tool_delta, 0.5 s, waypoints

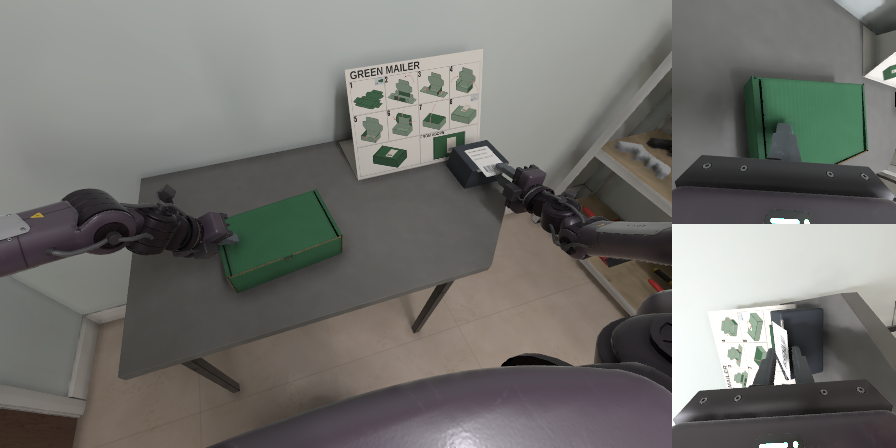R 448 569 609, -21 25 94, 8 97 -24, 22. L -235 559 381, 30 83 47, 87 -44 21, 0. Base. Head -17 53. Camera 650, 0 80 60, 100 0 0

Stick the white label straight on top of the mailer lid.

R500500503500500500478 L498497502501499500501 B500500500
